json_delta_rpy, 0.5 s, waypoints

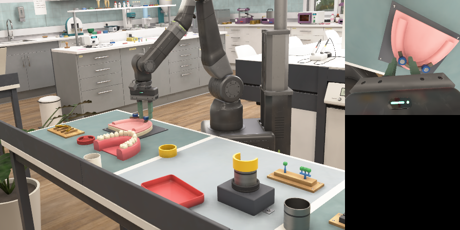R 407 80 62, 0 0 -100, 94 -33 0, 32. Base. Camera 228 1702 515, 4 -96 -27, -100 -3 -5

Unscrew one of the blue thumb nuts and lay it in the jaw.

{"arm": {"position": {"x": -0.7, "y": 0.2, "z": -0.3}, "rotation": {"roll": -0.1, "pitch": 0.0, "yaw": -67.4}}, "base": {"forward": 0.0, "left": 0.3, "turn_left": 0.0}}
